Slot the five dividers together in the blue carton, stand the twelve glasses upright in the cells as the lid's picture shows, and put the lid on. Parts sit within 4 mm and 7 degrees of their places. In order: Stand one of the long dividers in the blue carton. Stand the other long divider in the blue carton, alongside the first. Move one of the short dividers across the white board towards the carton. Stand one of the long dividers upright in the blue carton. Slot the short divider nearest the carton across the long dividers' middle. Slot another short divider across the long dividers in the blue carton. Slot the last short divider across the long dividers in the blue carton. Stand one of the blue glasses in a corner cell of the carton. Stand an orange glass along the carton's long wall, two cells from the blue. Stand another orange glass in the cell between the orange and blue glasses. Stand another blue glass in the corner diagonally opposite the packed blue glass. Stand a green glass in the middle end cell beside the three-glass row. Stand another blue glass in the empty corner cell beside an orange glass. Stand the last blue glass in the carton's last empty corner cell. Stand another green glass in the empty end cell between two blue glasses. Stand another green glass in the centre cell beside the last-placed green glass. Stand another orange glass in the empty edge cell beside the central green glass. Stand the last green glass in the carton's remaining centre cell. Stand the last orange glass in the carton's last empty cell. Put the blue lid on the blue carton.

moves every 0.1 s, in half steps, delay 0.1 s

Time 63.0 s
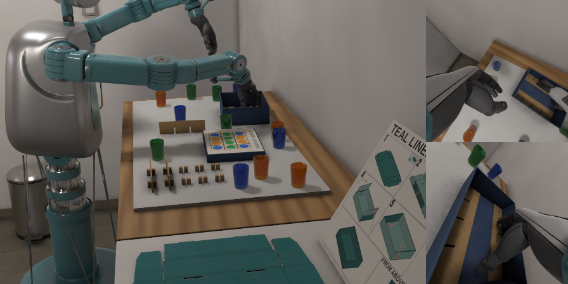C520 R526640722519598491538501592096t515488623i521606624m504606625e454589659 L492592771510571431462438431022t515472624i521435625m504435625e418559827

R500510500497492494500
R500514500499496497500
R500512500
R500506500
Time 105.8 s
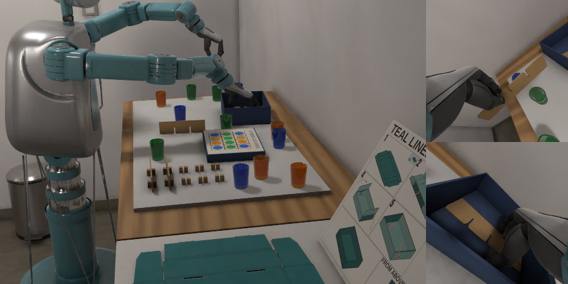C520 R519647725500600500600500504032t516515608i516579609m506544574e455587663 L495609802500600500403499477000t515459624i521446625m505447625e410564837

hold
R500502500
R500504500 Lt501490496i500508497
Ri500501500
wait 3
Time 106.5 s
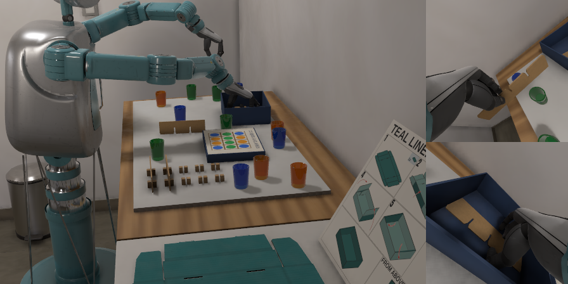C520 R519647725500600500600500504032t516515608i516579609m506544574e455587663 L495609802500600500403499477000t516460624i521447625m505447625e410564837

Rt501505499i501495499
hold
hold
Rt500502499i500495500
R500502500t500504499i500495500
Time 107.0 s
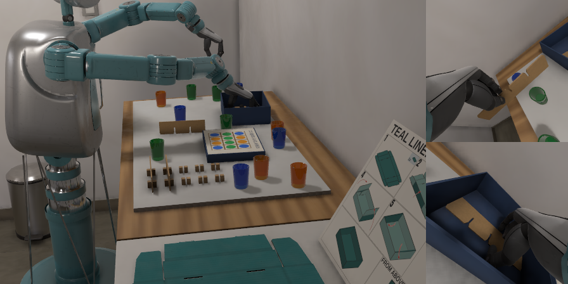C520 R519647725500600500600500504025t516519607i516573608m506544574e455587663 L495609802500600500403499477000t516460624i521447625m505447625e410564837

Rt500502500i500498500
Rt500501499i500499499m500500499
Rt500503499i501497499m500500497
hold
Ri501496499m500500497
Rm500500497
Ri500496499m500500497
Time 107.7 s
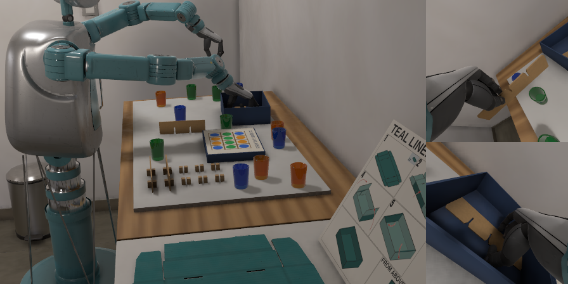C520 R519647725500600500600500503024t517519607i517573607m506544570e454587663 L495609802500600500403499477000t516460624i521447625m505447625e410564837

Rm500500497
hold
R500502500m500500497
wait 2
R500494500m500501498
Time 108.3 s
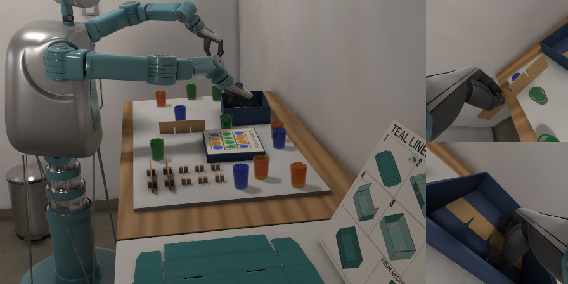C520 R519647725500600500600500504024t517519607i516573607m506544566e455587663 L495609802500600500403499477000t516460624i521447625m505447625e410564837

R500486500
R500482500
R500482500
R500482500
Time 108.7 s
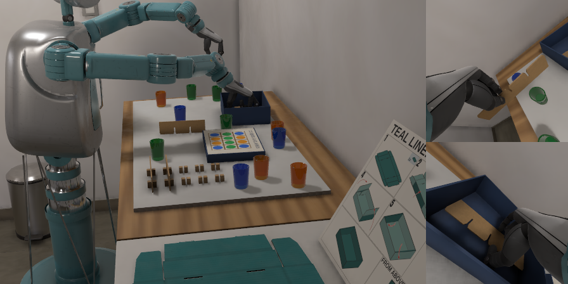C520 R519645725500600500600500504025t517519607i516573608m506545564e455586662 L495609802500600500403499477000t516460624i521447625m505447625e410564837

R500478500
R500472500
R500464500
R500460500
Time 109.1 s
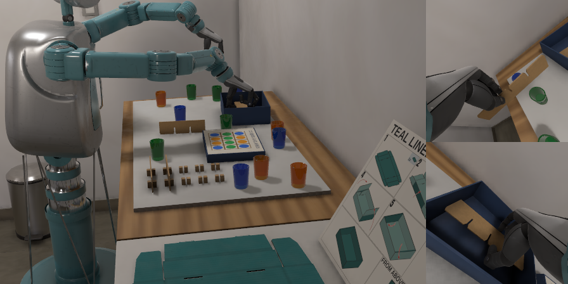C520 R519640725500600500600500504025t517519607i516573608m506545564e455584662 L495609802500600500403499477000t516460624i521447625m505447625e410564837

R500456500
R500454500
R500454500
R500456500e500472500
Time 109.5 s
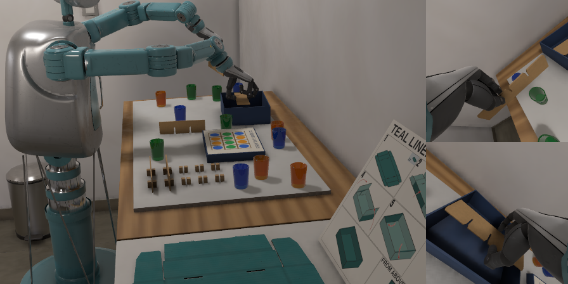C520 R519629725500600500600500504025t517519607i516573608m506545564e455579661 L495609802500600500403499477000t516460624i521447625m505447625e410564837

R500462500
R500474500
hold
hold
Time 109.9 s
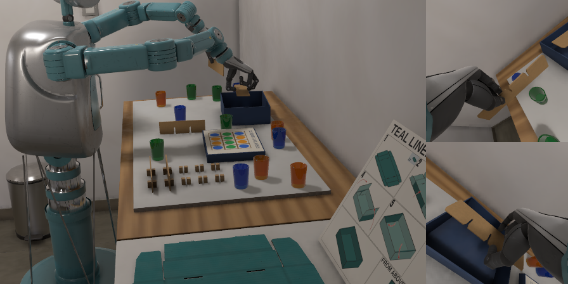C520 R519624725500600500600500504025t517519607i516573608m506545564e455576661 L495609802500600500403499477000t516460624i521447625m505447625e410564837

hold
R499478497
R498456495501502503500
R495446481503506511500 L498500499
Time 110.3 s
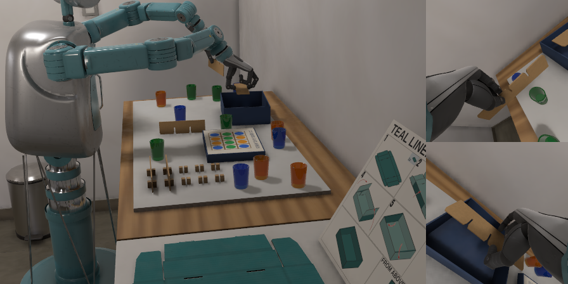C520 R519621724500600500600500503025t517519607i516573608m506545564e455575661 L495610802499600500403499477000t516460624i521447625m505447625e410564837

R489454466507508520500
R487470458510510524500
R487484454511512525500
R487492454511512525500
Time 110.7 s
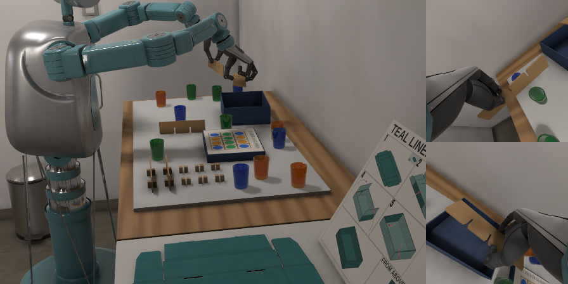C520 R516613718486599506599514498025t517519607i516573608m506545564e454571658 L495609802500600500403499477000t516460624i521447625m505447625e410564837

R487494454510510526500 L501500498
R487494454510510526500 L505502487
R487494454511510525500e494498469 L508502470501502498500
R488496452514510524500e495498468 L515504444
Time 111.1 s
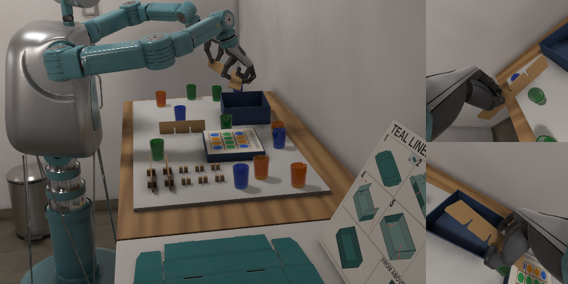C520 R512611707467593517593534491025t517519607i516573608m506545564e454571650 L495610799500600500403500477000t516460624i521447625m505447625e411564836

R486494451514508524500 L521506422501502498500
R485496453514508524500 L524510408501502498500
R485496453514508524500 L527510403
R485494453515508522500 L526508400502502497500e552496431
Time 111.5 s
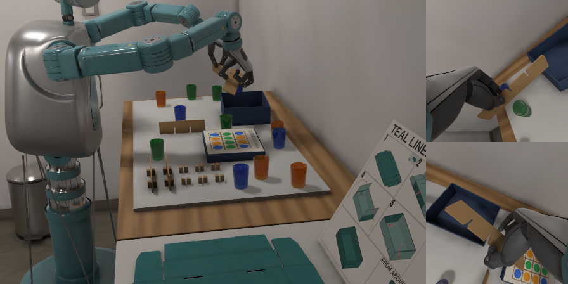C520 R509610698453584529585551490025t517519607i516573608m506545564e453572643 L500611781501600500402501478000t516460624i521447625m505447625e421563825

R485494453515506522500 L526508400e548494426
R485496453515506522500 L526508400500504496500e544498426
R486496455516506520500 L526510400e541506422
R487498461515504518500 L526514400499502497500e538508416
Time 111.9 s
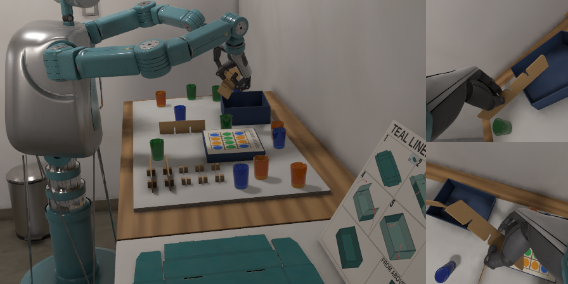C520 R505608688443572540576565493025t517519607i516573608m506545564e451575637 L506613760503600501402503480000t516460624i521447625m505447625e431563809

R490496469513504514500 L527514403499502497500e533508413
R495498481 L524518408500502496500
R498500495501500503500 L521524418
L517520441501502498500
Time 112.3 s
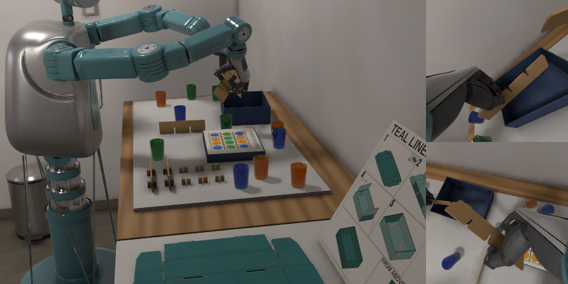C520 R504607684439565545572569496025t517519607i516573608m506545564e450575634 L511617742504600501402505481000t516460624i521447625m505447625e436565795

L512514463
L504508484
hold
L500500500
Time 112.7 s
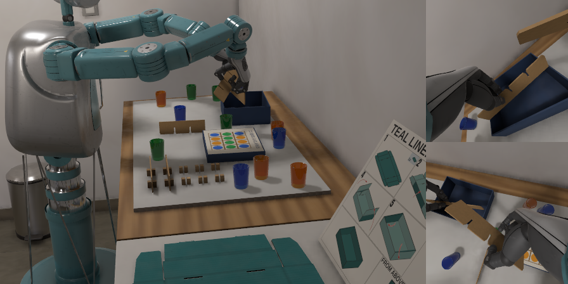C520 R504607684439566545572570496025t517519607i516573608m506545564e450575634 L513619735505600502402505482000t516460624i521447625m505447625e438568786

hold
hold
L500504500501500498500
L502512501
L502522501499502497500
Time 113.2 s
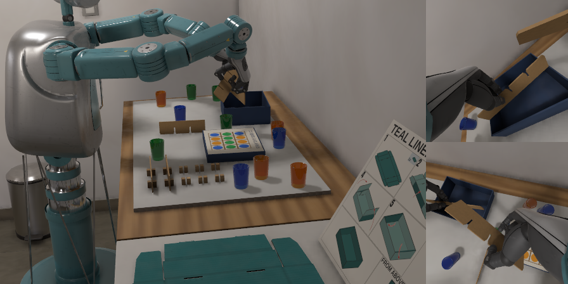C520 R504607684439566545572570496025t517519607i516573608m506545564e450575634 L513619735505600502402506482000t516460624i521447625m505447625e438568786

L502528501499506497500
L502530501500514500500
L504530500500522500500
L506534501500524500500
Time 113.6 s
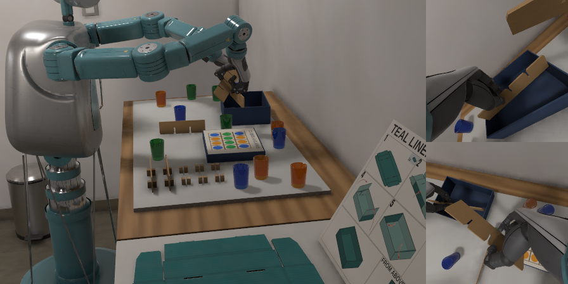C520 R504607684439566545572570496025t517519607i516573608m506545564e450575634 L513625736507600501401507487000t516460624i521447625m505447625e438571788

L505538503500522500500e499516513
L503540502500514500500
L501534498
L500528500
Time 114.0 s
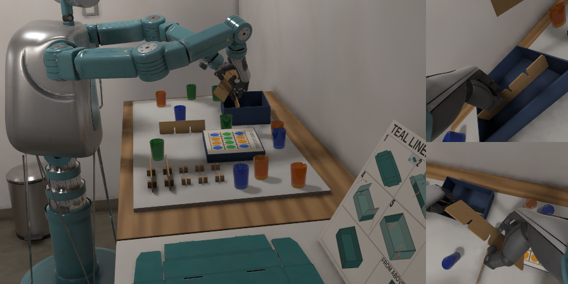C520 R504607684439566545572570496025t517519607i516573608m506545564e450575634 L514633736507600501400507502000t516460624i521447625m505447625e438576790

L500520500
L500510500
hold
hold
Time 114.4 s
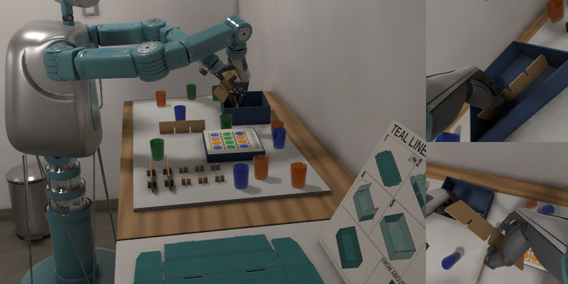C520 R504607684439566545572570496025t517519607i516573608m506545564e450575634 L514637736507600501400507502000t516460624i521447625m505447625e438577790

hold
L500502500t500492497i500505498m500503498
Lt500497499i500502499m500501499
Lt500501500i500499500m500499500
Lt500501500i500498500m500498500
